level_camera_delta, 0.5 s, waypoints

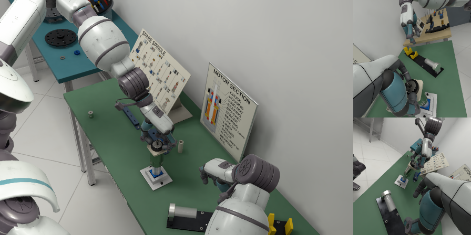R 177 926 610, -1 100 0, -50 -1 86, 41, tips 22 15 146, 22 100 148, 9 54 93. L -7 955 811, -4 99 -14, -92 2 39, 23, tips 24 -29 133, 25 -88 135, 9 -55 79. Base. Camera 1143, 5 70 71, 100 -7 0

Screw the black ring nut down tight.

R500500501t500500500i500500500m500500500 L501500501499551500485t500493498i501508498m500500500 B500500500
